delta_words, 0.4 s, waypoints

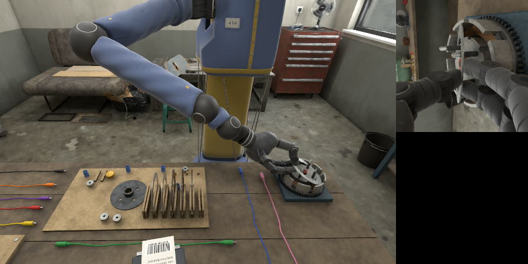R 325 478 512, 86 51 -6, -51 86 1, 0, tips 0 -10 175, 15 8 178, -15 8 178. Base. Camera 579, 1 57 82, 100 -1 0

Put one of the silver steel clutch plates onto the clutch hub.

R left 12 down 1 away 1 open 2t500498500i500504499m500504499 B500500500
